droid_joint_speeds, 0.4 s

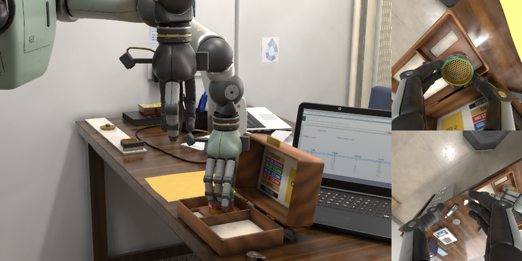R joints 137 53 -135 108 -77 23 46, 496 -364 281, 0 -1 -100, 0 100 -1, 46, tips 0 -33 145, 23 31 146, 0 31 146, -23 31 146. L joints 90 -16 -119 49 -68 18 54, 578 -96 69, 0 1 -100, 26 97 1, 53, tips 0 36 145, 23 -34 147, 0 -34 147, -23 -79 145. Torso joints 717. Base. Camera 610 -1379 529, -7 97 -24, 100 8 0

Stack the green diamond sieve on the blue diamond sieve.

[0.00, 0.00, 0.00, 0.00, 0.00, 0.00, 0.00, 0.63, 0.000, 0.000, 0.000, 0.000, 0.000, 0.000, 0.000, 0.000, 0.000, 0.000, 0.000, 0.000, 0.00, 0.00, 0.00, 0.00, 0.00, 0.00, 0.00, 0.54, 0.000, 0.010, 0.000, 0.000, -0.009, 0.000, 0.000, -0.009, 0.000, 0.000, -0.028, -0.016, 0.000, 0.000, 0.000, 0.000]
